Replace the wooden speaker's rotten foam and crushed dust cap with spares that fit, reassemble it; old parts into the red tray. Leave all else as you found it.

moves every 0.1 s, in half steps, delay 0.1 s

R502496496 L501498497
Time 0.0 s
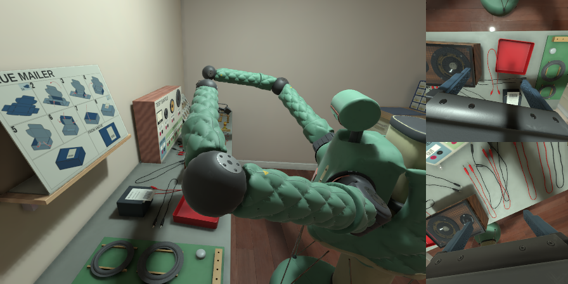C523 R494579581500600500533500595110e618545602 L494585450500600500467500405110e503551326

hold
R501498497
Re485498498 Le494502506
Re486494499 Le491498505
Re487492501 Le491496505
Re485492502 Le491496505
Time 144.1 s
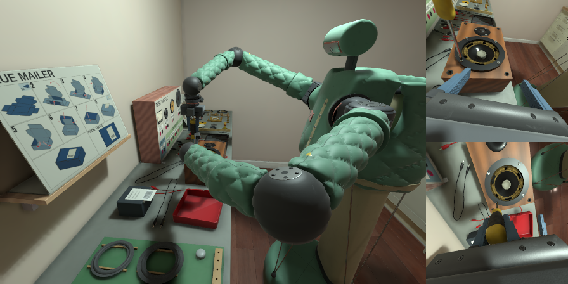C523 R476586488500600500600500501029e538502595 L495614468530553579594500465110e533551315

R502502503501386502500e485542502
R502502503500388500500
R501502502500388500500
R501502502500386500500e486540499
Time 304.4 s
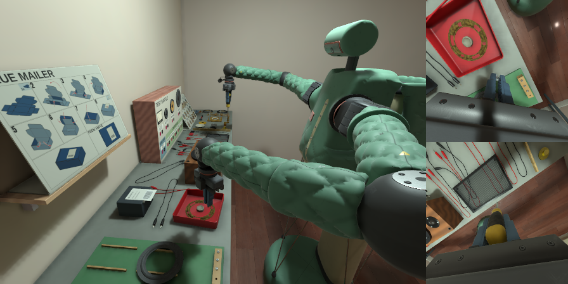C523 R529577620500600499547501588029e646541666 L495624405500600500564500423008e556541297

L488474598e408474568
L487472600e409476575
L488474598e414484579
L487474600e418480581
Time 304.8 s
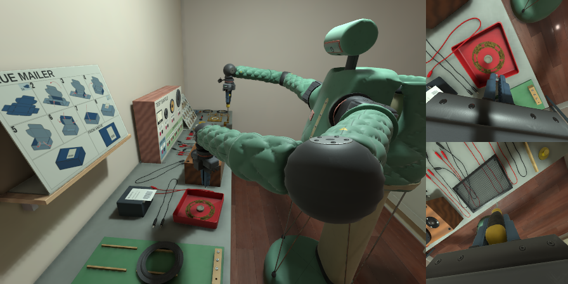C523 R529577621500600499547501588029e646540666 L492618427500600500564500423008e537535312

L487476600
L486478599
L487484603
L487488603e429490600
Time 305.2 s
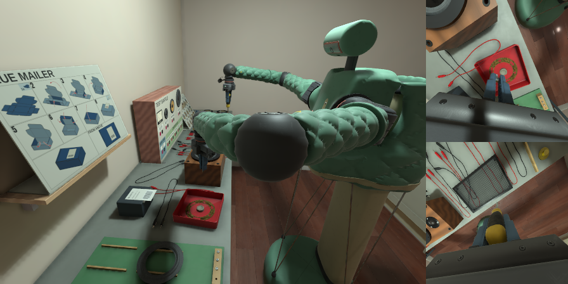C523 R529577621500600499547501588029e646541666 L489614447500600500564500423008e525532325

L487492603e434490604
L487496603e439494606
L487500600
L487498600
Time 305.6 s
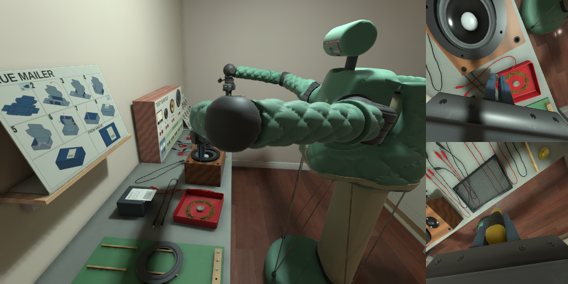C523 R529577621500600499547501588029e646541666 L485614473500600500564500423008e509529352

L488498602
L487498600
L487498603e463506610
L487498600e468506612
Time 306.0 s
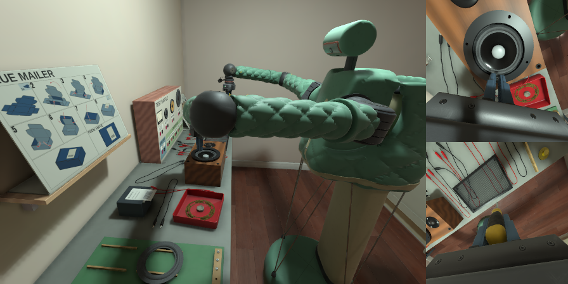C523 R529577621500600499547501588029e646540666 L482614497500600500564500423008e500530374

L490498592e475512603
L490502581e481516593
L493510551
L499518517
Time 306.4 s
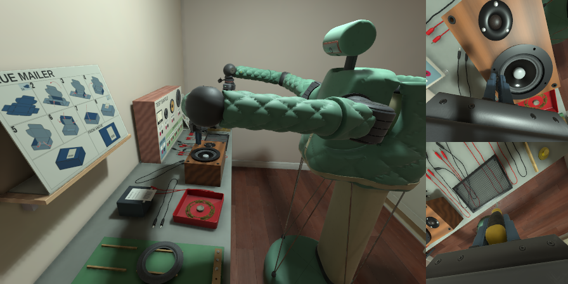C523 R529577621500600499547501588029e646540666 L480615513500600500564500423008e497531389

L503512501
hold
hold
hold
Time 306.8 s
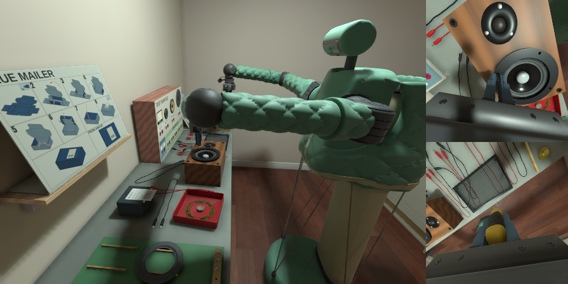C523 R529577620500600499547501588029e646540665 L480617514500600501564501423008e496533391

hold
hold
L501498495
hold
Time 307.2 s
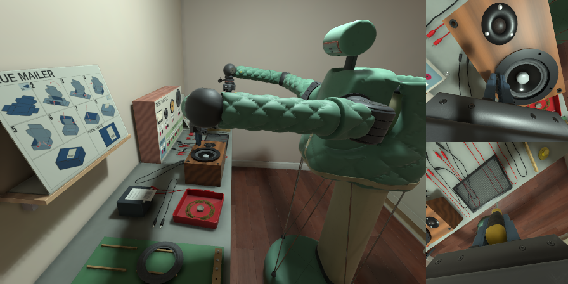C523 R529577621500600499547501588029e646540666 L480617515500600500564500423008e496533392

L501496495
hold
hold
hold
L502500499
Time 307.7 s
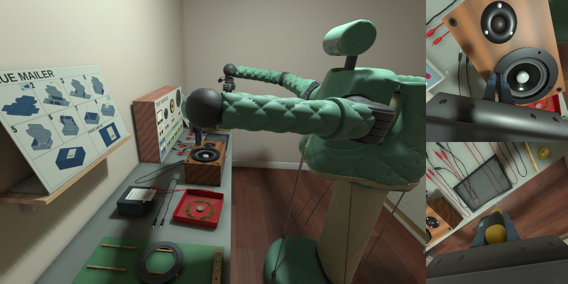C523 R529577621500600499547501588029e646540666 L480617514500600501564500423008e496533391

L504502500
L504504500
L502506499
L501508497
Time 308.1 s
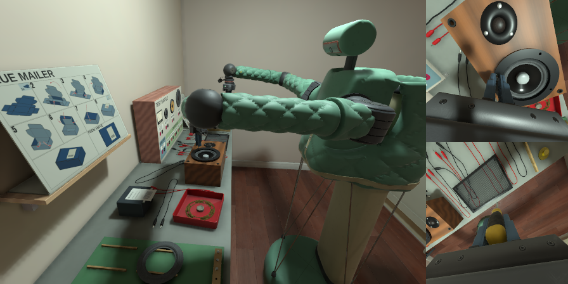C523 R529577621500600499547501588029e646540666 L480619514500600501564500423008e496533392

L502508496
L503508498
L502508499
L502504499
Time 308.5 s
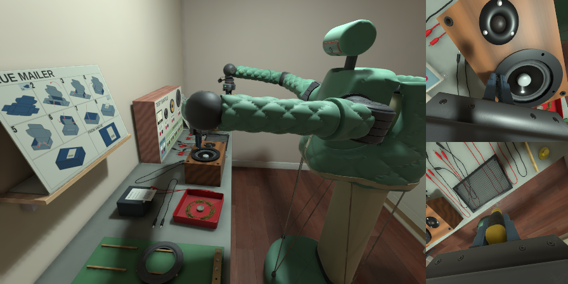C523 R529577621500600499547501588029e646540666 L480621514500600501564500423008e496535392

L502498499500500500510
hold
hold
L502496496
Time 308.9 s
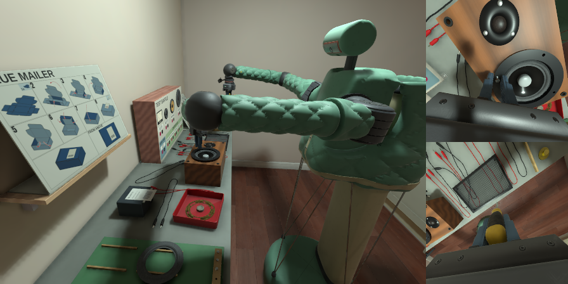C523 R529577621500600499547501588029e646540665 L480621515500600500564500423018e496535392

hold
hold
L501484495
L504474486
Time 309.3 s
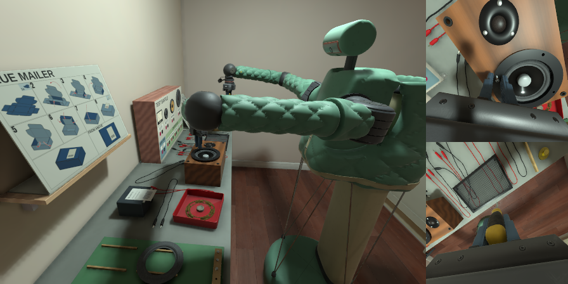C523 R529577621500600499547501588029e646540666 L480621514500600500564500423018e496535392

L508480455
L514492422
L516496398
L517496392e523498410
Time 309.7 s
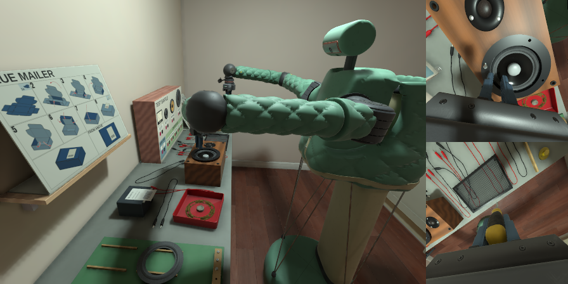C523 R529577621500600499547501588029e646540665 L482618500500600501564501423018e499533376

L517496392e527498412
L519498391e531502412
L519500391e536504411
L518498389e541508408
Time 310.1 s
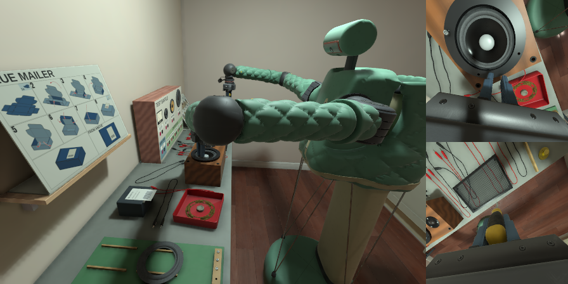C523 R529577621500600499547501588029e646540666 L485618479500600501564501423018e505532360

L517500392e544508413
L517504392e548510416
L517506392e552514416
L518508389e558512417
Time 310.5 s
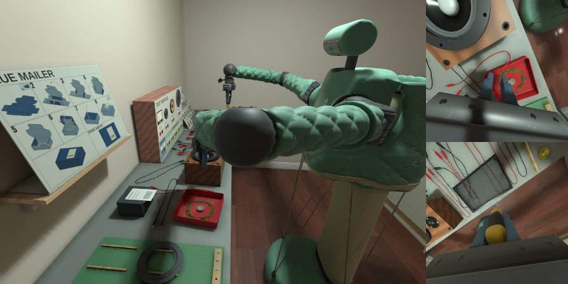C523 R529577620500600499547501588029e646540666 L489619452500600501564501423018e520533333

L518514389e561514422
L517518395e564518423
L517522392e567522428
L518522394e571522428
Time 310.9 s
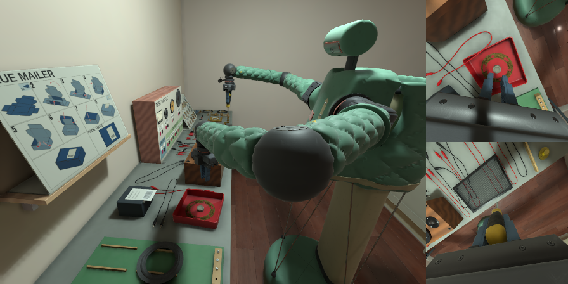C523 R529577621500600499547501588029e646541666 L493623429500600501564501423018e536536313

L519522391e576524432
L517522392e578518435
L517522392
L517520395
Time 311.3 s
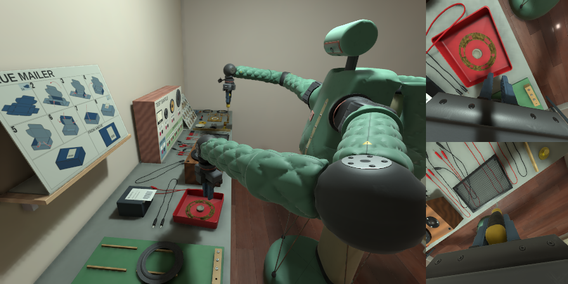C523 R529577620500600499547501588029e646540666 L496628405500600501564501423018e555541297

L517522395
L517522392
L518522394
L518522397
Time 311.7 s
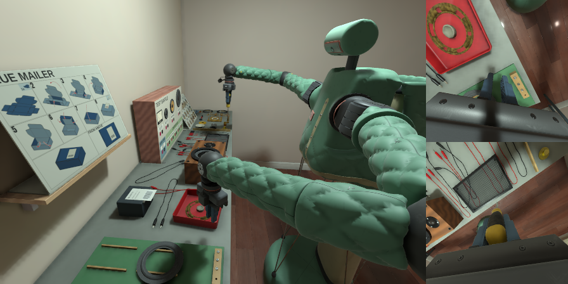C523 R529577620500600499547501588029e646540666 L500633382500600501564501423018e576546286

L517522395
L516524398
L515538412
L511550433
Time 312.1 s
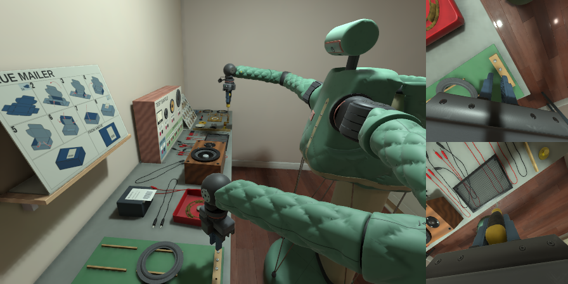C523 R529577620500600499547501588029e646540666 L503639362500600501564501423018e591550280

L505544462
L504530484
L502514496
hold
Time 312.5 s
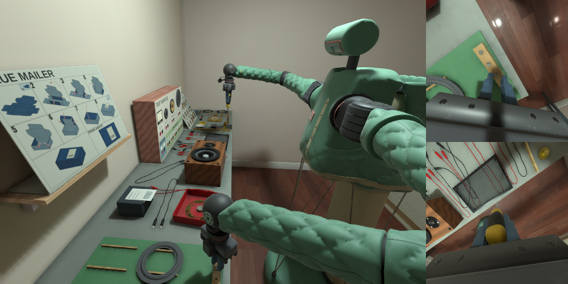C523 R529577620500600499547501588029e646540666 L504648355500600501564500423018e597551279

hold
L502496499
hold
hold
L501498502
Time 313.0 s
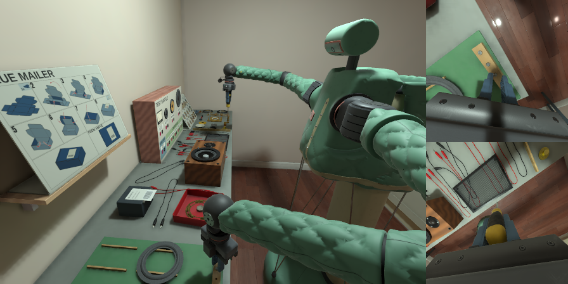C523 R529577620500600499547501588029e646540666 L504648355500600500564500423018e597551279

hold
hold
hold
L501506502
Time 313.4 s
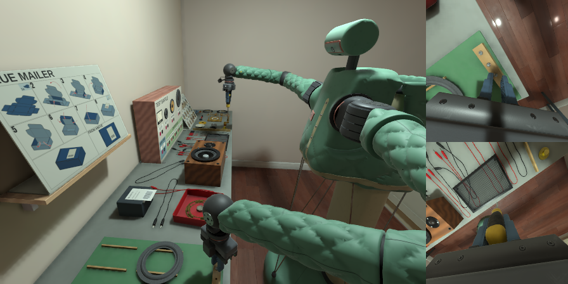C523 R529577620500600499547501588029e646540666 L504648355500600500564500423018e596551279

L501514502
L500518500
L500516500
hold
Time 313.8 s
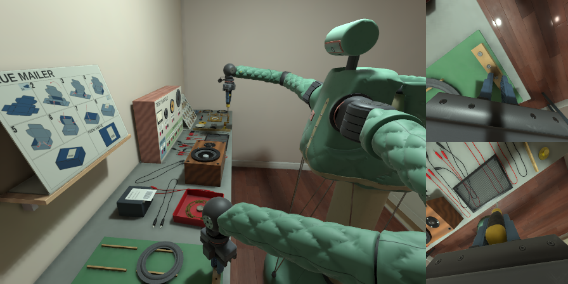C523 R529577620500600499547501588029e646540666 L504651355500600500564500423018e595551279

L503500501
L503498501500502500482
hold
hold
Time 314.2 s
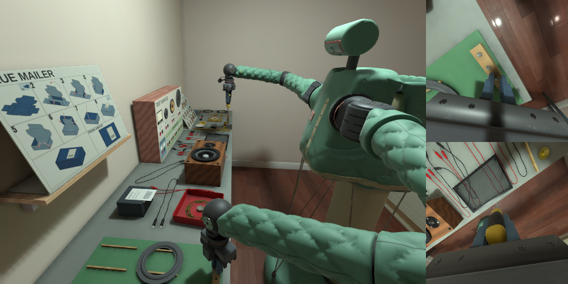C523 R529577620500600499547501588029e646540666 L504652355500600500564500423008e594552279

hold
L500496500
L500486500
L502474499
L503458498
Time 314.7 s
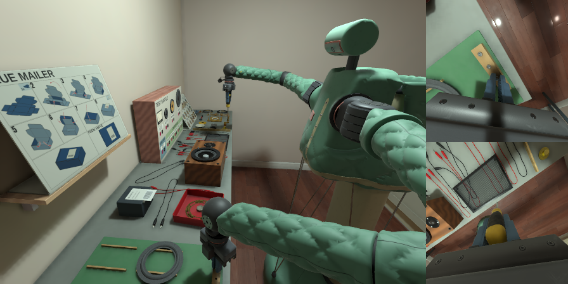C523 R529577620500600499547501588029e646540666 L503650355500600500564500423007e594551279

L502444503
L502434527
L503434556
Re492496498 L501448581e439482518
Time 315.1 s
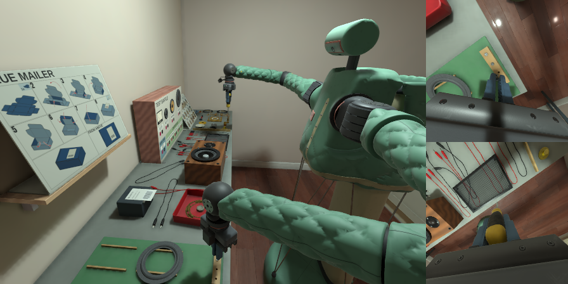C523 R529577620500600499547501588029e646540666 L504637361500600500563500423007e595550279

L502464597e419478525
L500468607e407476532
L504470605e406478537
L504470600e410478537
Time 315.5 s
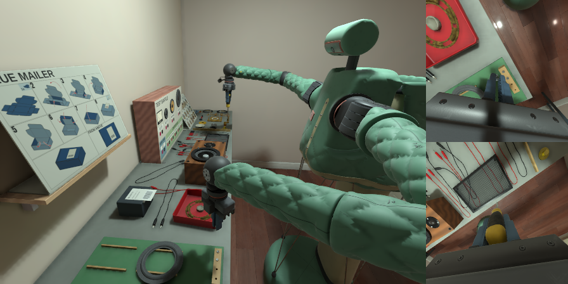C523 R529577620500600499547501588029e646540665 L504631381500600500564500423007e582547283

L506470601e405478547
L505470599e403474553
L503470603
L501470599
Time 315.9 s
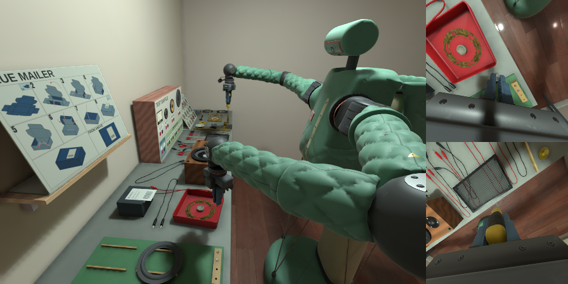C523 R529577620500600499547501588029e646540665 L504624403500600500564500423007e563542292

L502472601
L504470600e408474573
L504470597e413472577
L504472600e412476587
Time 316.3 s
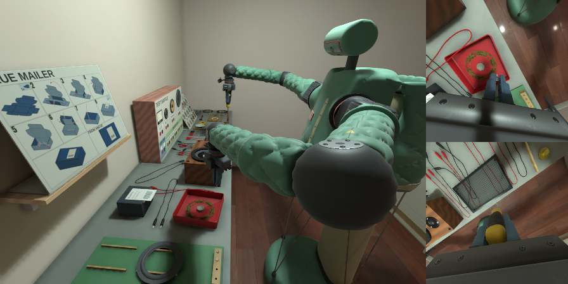C523 R529577621500600499547501588029e646540666 L504618426500600500564500423007e544537306

L504476600e416482589
L505480602e420484592
L503486603e422486600
L503492603e427490604
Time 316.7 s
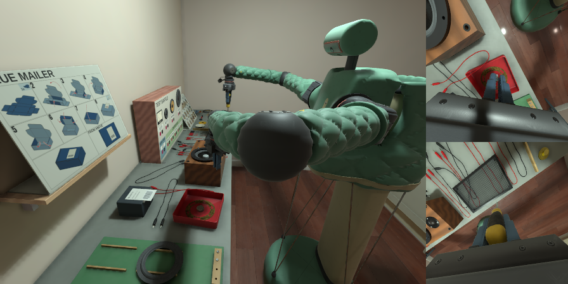C523 R529577621500600499547501588029e646540666 L505614452500600500564500423007e522530330

L503496603
L503498603
L504498605e441500612
L502498601e449498609
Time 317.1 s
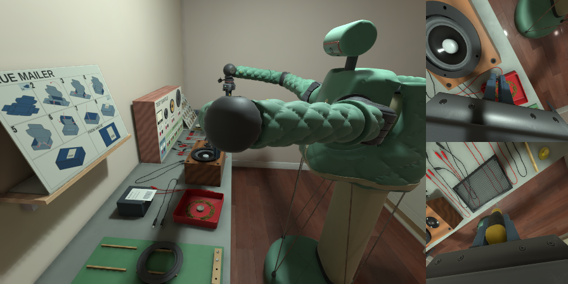C523 R529577621500600499547501588029e646540666 L505614475500600500564500423007e509529352

L503498603
L505498602
L503498603
L502500594e472506605
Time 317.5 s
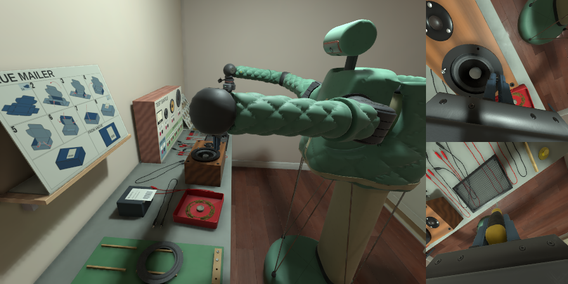C523 R529577621500600499547501588029e646540666 L505614499500600500564500423007e500529376

L503504580
L503510549
L503516517
L501512502
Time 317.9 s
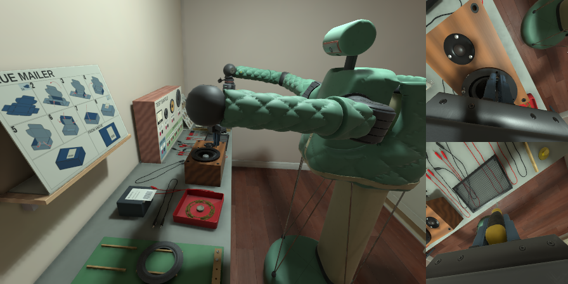C523 R529577621500600499547501588029e646540665 L506616511500600500564500423007e497530387

hold
hold
hold
hold
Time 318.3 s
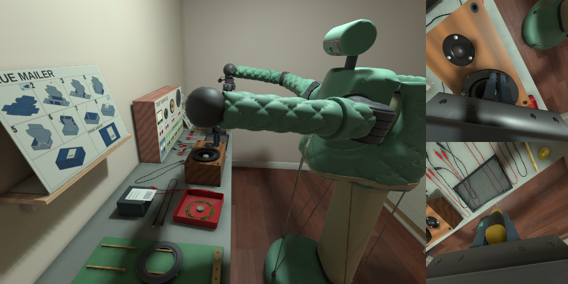C523 R529577620500600499547501588029e646540665 L505617511500600500564500423007e497531388

hold
L501496495
L503496494
hold
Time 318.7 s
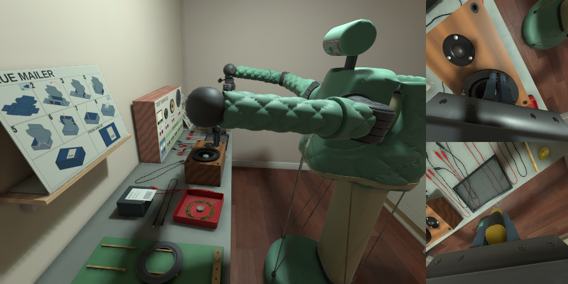C523 R529577621500600499547501588029e646540666 L506617510500600500564500423007e497531388

hold
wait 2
L501502497
L501506497
L502508496
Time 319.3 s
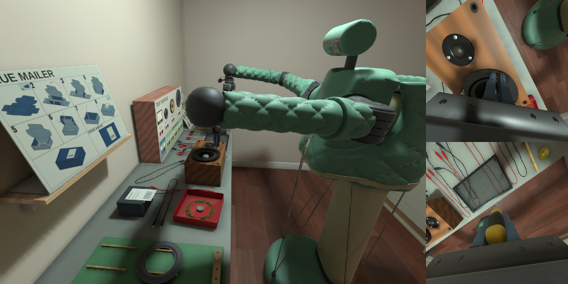C523 R529577621500600499547501588029e646540666 L506617510500600500563500423007e497531388

L503508498
L503508498
L502508499
L501510497
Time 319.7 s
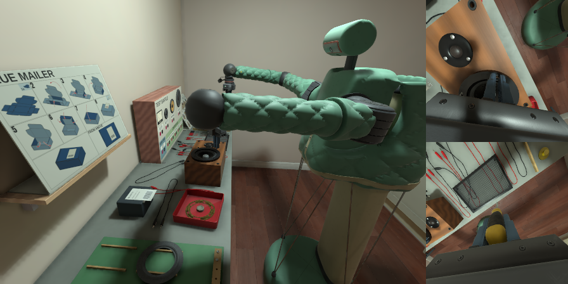C523 R529577621500600499547501588029e646540665 L506620510500600500564500423007e497533388

L501508497
hold
L503498498500500500510
hold
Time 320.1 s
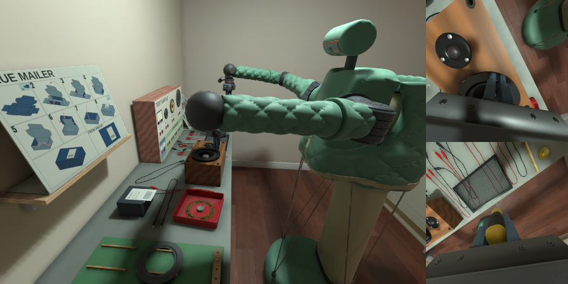C523 R529577621500600499547501588029e646540665 L505622510500600500564500423007e497534388

hold
hold
hold
hold
L502484496
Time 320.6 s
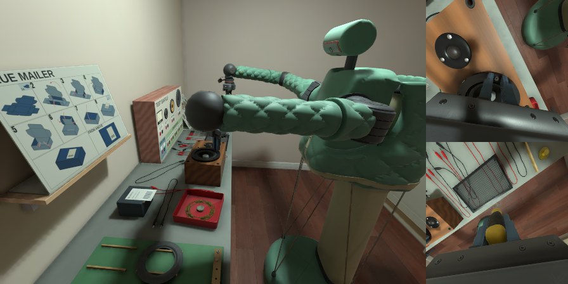C523 R529577621500600499547501588029e646540665 L506622510500600500564500423017e497534388

L502474487
L501478458
L501486423e515492435
L499492401e522494415
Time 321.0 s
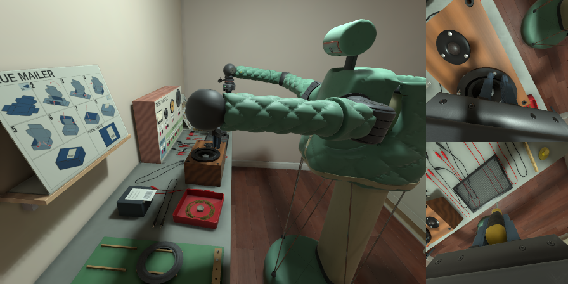C523 R529577621500600499547501588029e646540665 L506618504500600500563500423017e499531379

L500496391e528500402
L501500388e533504399
L502498390e538506403
L501496392e542506403
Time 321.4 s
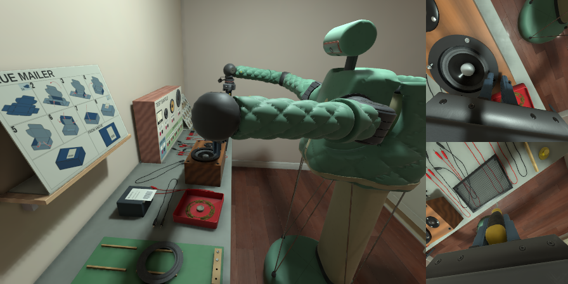C523 R529577620500600499547501588029e646540666 L505618481500600501563500423017e507531355

L501498392e547508407
L501502392e552508404
L500504391e558512405
L500508391e562514412
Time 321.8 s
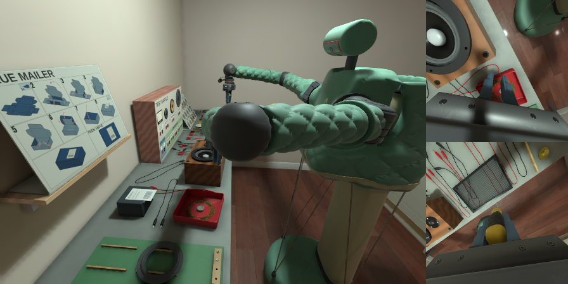C523 R529577621500600499547501588029e646540666 L505618457500600501563501423017e520532332

L500514391e566516415
L501518392e569520417
L501520392e572520422
L501524392e576524425
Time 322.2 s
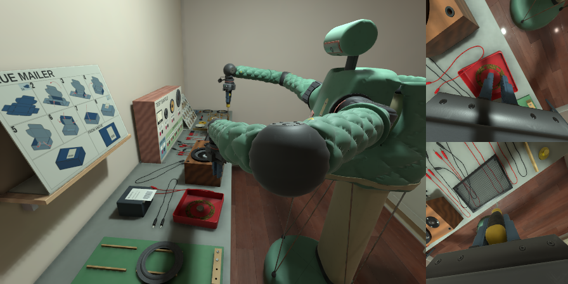C523 R529577620500600499547501588029e646541665 L505622433500600501563500423017e537536312

L500522393e578524431
L500524393e577520438
L501524392
L501524395
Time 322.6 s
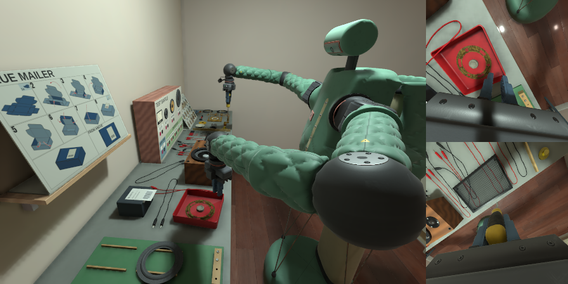C523 R529577621500600499547501588029e646540666 L505627413500600501564500423017e552540299

L501524395
L501524395
L501524392
L501524392
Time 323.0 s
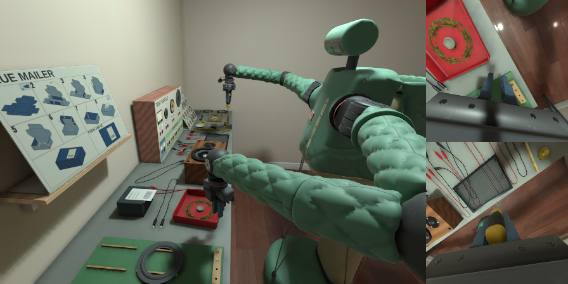C523 R529577620500600499547501588029e646540666 L505633390500600500563500423017e572545288

L500528398
L499540412498498501500
L500550433
L502546460
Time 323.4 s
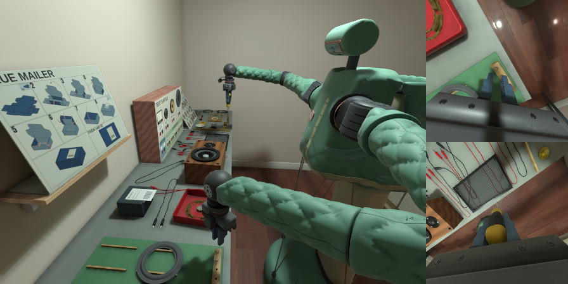C523 R529577620500600499547501588029e646540666 L504640368500600500564500423017e589549281

L502530485
L502514496
hold
hold
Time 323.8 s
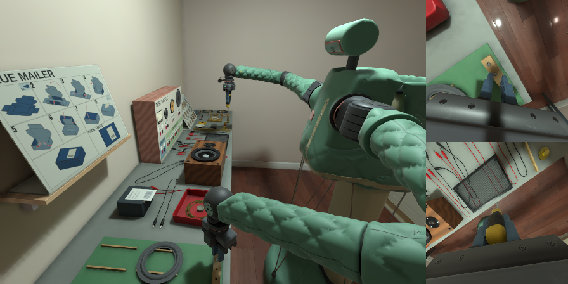C523 R529577620500600499547501588029e646540666 L505648362500600500564500423017e591551280

hold
L500498500
hold
hold
